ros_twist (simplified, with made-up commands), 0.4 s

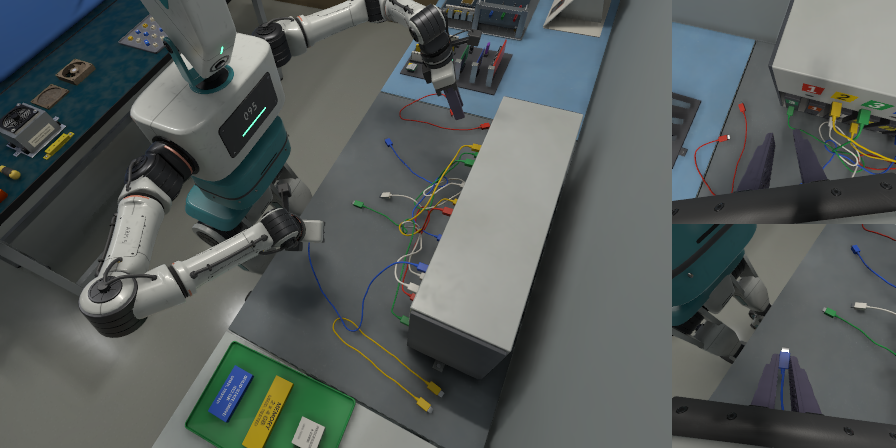R 320 -120 104, -17 42 -89, 93 36 -1, 16. L 547 317 213, 34 15 -93, 41 -91 0, 30. Base. Camera 712 -481 968, -33 41 -85, 88 46 -13

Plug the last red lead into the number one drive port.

right_twist: {linear: {x: 0.129, y: 0.040, z: 0.055}, angular: {x: 0.01, y: -0.01, z: -0.68}}
right_gripper: {position: 0.000}
left_twist: {linear: {x: 0.036, y: 0.183, z: -0.106}, angular: {x: 0.05, y: -0.09, z: 0.28}}
left_gripper: {position: 0.030}
cmd_vel: {linear: {x: 0.000, y: 0.000}, angular: {z: 0.000}}
